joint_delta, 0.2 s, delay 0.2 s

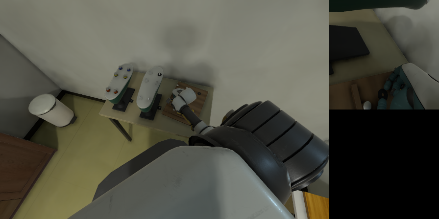R joints -3 17 82 5 -43 19, 420 -374 8, 1 0 -100, 96 -26 1, 10, tips 17 28 107, 18 63 108, 6 43 74, -10 40 66, -22 39 60. Torso joints 441. Base. Head -33 61. Camera 45 -40 786, 40 -26 -88, -54 -84 0

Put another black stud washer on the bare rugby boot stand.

R500499498500501500490t500503498i501496498m500500497r500500497l501500496 B500500500
